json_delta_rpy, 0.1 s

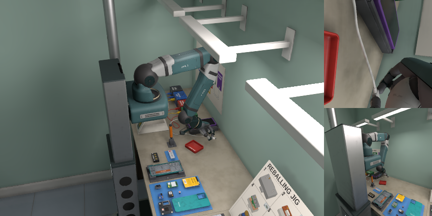R 423 10 50, 51 -50 -70, 62 78 -10, 2, tips 18 35 106, 18 59 107, 6 46 61. Base. Camera -164 -1259 1095, 19 83 -52, 97 -24 -3

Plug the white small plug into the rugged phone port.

{"arm": {"position": {"x": -1.5, "y": 19.1, "z": 3.1}, "rotation": {"roll": 0.3, "pitch": 0.3, "yaw": 2.5}, "grip": 0.00, "thumb": {"thumb_x": 0.1, "thumb_y": 2.8, "thumb_z": -1.1}, "index": {"index_x": 0.1, "index_y": -2.1, "index_z": -1.1}, "middle": {"middle_x": -1.0, "middle_y": 0.2, "middle_z": 0.3}}}
